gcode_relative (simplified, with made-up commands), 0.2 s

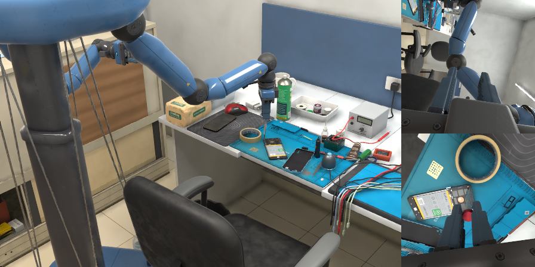R 432 -624 875, 1 0 -100, 97 23 1, 16. L 473 -112 1097, -35 -94 -1, -1 0 100, 35. Base. Camera -1325 -737 1774, 85 19 -49, 19 -98 -4

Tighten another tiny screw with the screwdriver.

T1 G91 G1 X-0.8 Y2.6 Z-0.8 A0.0 B-0.1 C-2.0 S0.5
